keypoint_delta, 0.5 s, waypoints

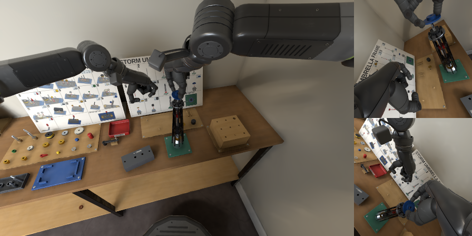R -2 275 359, 4 100 6, -55 -2 84, 14, tips 15 25 125, 16 64 126, 7 44 68, -10 42 60, -22 41 54. L -128 370 429, 1 100 0, -83 1 -55, 20, tips 16 -22 106, 17 -71 108, 6 -43 74, -10 -40 66, -22 -39 59. Base. Head 1 44. Camera 593, 0 74 67, 100 0 0

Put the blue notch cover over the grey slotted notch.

R505511500483501513499501490t500505499i501495499m500500499r500500500l500500500 L500500500504500503497500498t500501500i500500500m500500500r500500500l500500500 B500500500 E499500
